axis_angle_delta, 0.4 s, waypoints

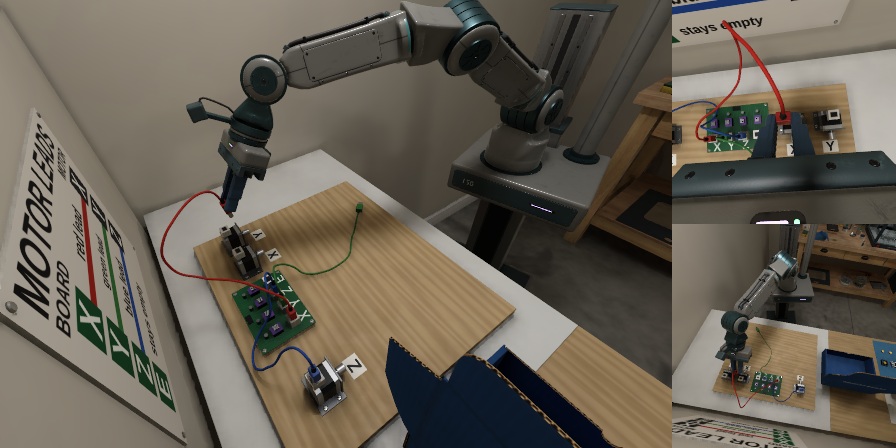R 784 -300 1058, 51 -12 -85, -26 -97 -2, 16. Base. Camera 977 163 1397, -53 -52 -67, -66 75 -5

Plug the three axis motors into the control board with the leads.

position: 0.6 -1.0 -7.6; rotation: -0.28 -0.95 0.14 9.0; gripper: 0.0
base: 0.0 0.0 0.0
